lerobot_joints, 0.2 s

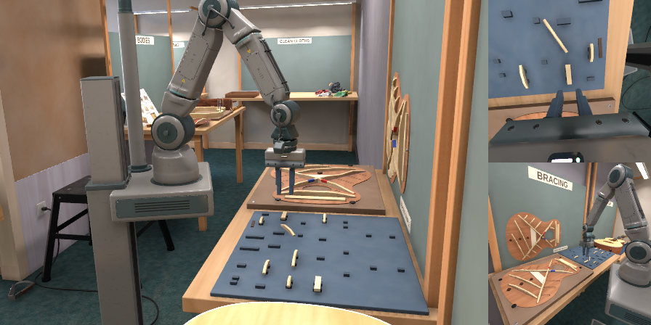R joints 17 20 -12 132 9 30 -108, 379 -169 89, -1 1 -100, -95 31 1, 24. Torso joints 564. Base. Camera 134 -1399 482, 10 97 -24, 99 -11 -3
{"j1.pos": 17.3, "j2.pos": 19.7, "j3.pos": -12.2, "j4.pos": 131.7, "j5.pos": 8.8, "j6.pos": 29.9, "j7.pos": -108.3, "grip.pos": 22, "t1.pos": 564.1, "forward.pos": 0.0, "left.pos": 0.0, "turn_left.pos": 0.0}

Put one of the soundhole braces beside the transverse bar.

{"j1.pos": 19.9, "j2.pos": 21.6, "j3.pos": -11.4, "j4.pos": 132.0, "j5.pos": 9.9, "j6.pos": 27.3, "j7.pos": -111.2, "grip.pos": 22, "t1.pos": 564.0, "forward.pos": 0.0, "left.pos": 0.0, "turn_left.pos": 0.0}
